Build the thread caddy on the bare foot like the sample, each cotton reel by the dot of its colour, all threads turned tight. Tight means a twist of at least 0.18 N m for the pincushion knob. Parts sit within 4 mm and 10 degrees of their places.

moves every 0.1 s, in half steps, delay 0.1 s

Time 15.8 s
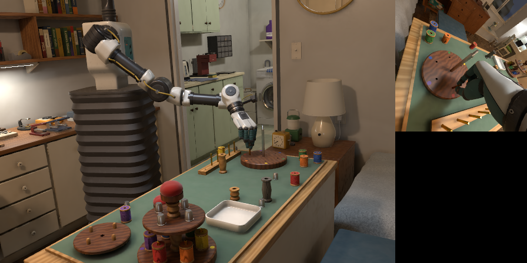C514 R544605592499600498543499410000t515537624i516554626m506544570r490541563l479540556e453549633

Rt500502500i500498500
Rt500499500i500499500
Rt500498500i500502500
Rt500496500i500504500
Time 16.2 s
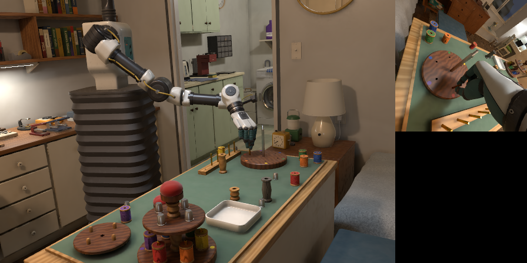C514 R544605592499600498543499410000t515536624i516555626m506544570r490541563l479540556e453549633

Rt500495500i499508500m500500501r500500501l500500501
Rt500496500i499506500m500500502r500500502l500500502
Rt500499500
Rm500500502r500500502
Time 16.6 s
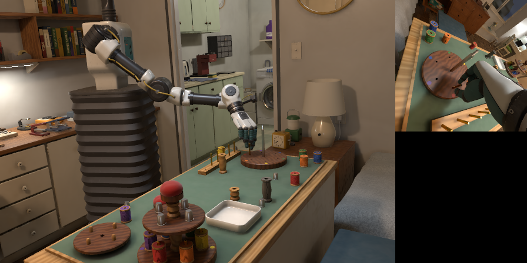C514 R544605592499600498543499410006t515531624i516561626m506544572r490541564l478540558e453549633

Rm500500502l500500501
Rm500500502
hold
Rr500499501l501499501
